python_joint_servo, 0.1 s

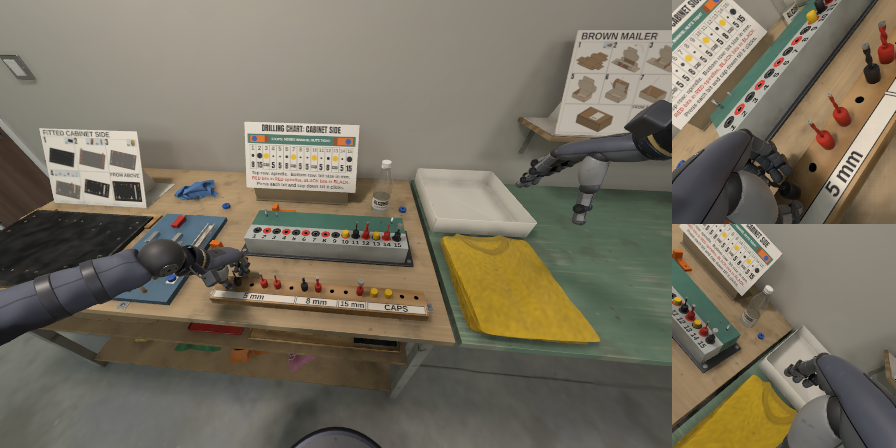R joints 1 113 13 108 108 -59 13, 481 -400 336, 0 0 -100, 98 17 0, 96, tips 15 -12 123, 21 106 124, 4 106 125, -13 107 122, -28 104 102. L joints 63 70 -80 114 61 -44 23, 506 272 47, 0 0 -100, -89 46 0, 28, tips 15 -25 124, 21 -68 126, 4 -68 125, -13 -69 122, -27 -71 109. Torso joints 661. Base. Camera 135 -1 579, 75 0 -66, -1 -100 0
right.servo_j([0.022, 1.968, 0.222, 1.878, 1.890, -1.037, 0.227])
right.gripper.move(0.096)
right.move_thumb(0.015, -0.012, 0.123)
right.move_index(0.021, 0.106, 0.124)
right.move_middle(0.004, 0.106, 0.125)
right.move_ring(-0.013, 0.107, 0.122)
right.move_little(-0.028, 0.104, 0.102)
left.servo_j([1.096, 1.229, -1.396, 1.982, 1.072, -0.771, 0.404])
left.gripper.move(0.028)
left.move_thumb(0.015, -0.025, 0.124)
left.move_index(0.021, -0.068, 0.126)
left.move_middle(0.004, -0.068, 0.125)
left.move_ring(-0.013, -0.069, 0.122)
left.move_little(-0.027, -0.071, 0.109)
torso.move(0.661)
base.move(0.000, 0.000, 0.000)

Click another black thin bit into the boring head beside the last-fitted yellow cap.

right.servo_j([0.020, 1.969, 0.223, 1.877, 1.891, -1.036, 0.226])
left.servo_j([1.093, 1.226, -1.396, 1.978, 1.066, -0.769, 0.407])
left.gripper.move(0.029)
left.move_thumb(0.015, -0.025, 0.125)
